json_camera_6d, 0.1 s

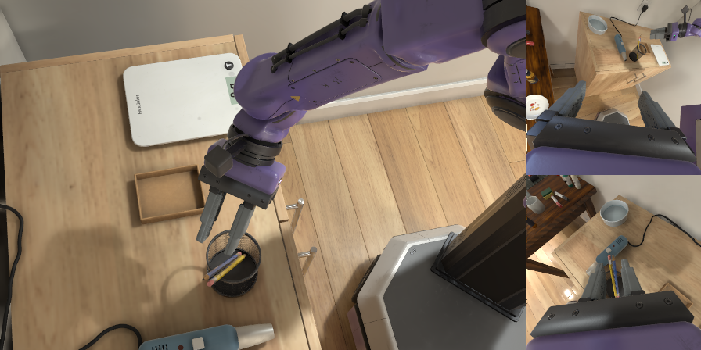R -58 83 796, -34 88 35, -91 -40 12, 30. L 344 361 555, -72 -8 69, 24 -96 13, 94. Camera 952, 7 -42 -90
{"right": {"position": [-0.058, 0.083, 0.796], "rotation": [-0.246, 0.273, -0.930, -0.909, -0.398, 0.124], "gripper": 0.030}, "left": {"position": [0.344, 0.361, 0.555], "rotation": [-0.654, -0.263, -0.709, 0.241, -0.961, 0.134], "gripper": 0.094}}

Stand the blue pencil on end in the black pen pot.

{"right": {"position": [-0.046, 0.041, 0.743], "rotation": [-0.246, 0.273, -0.930, -0.910, -0.396, 0.124], "gripper": 0.030}, "left": {"position": [0.345, 0.361, 0.555], "rotation": [-0.653, -0.263, -0.710, 0.241, -0.961, 0.134], "gripper": 0.094}}
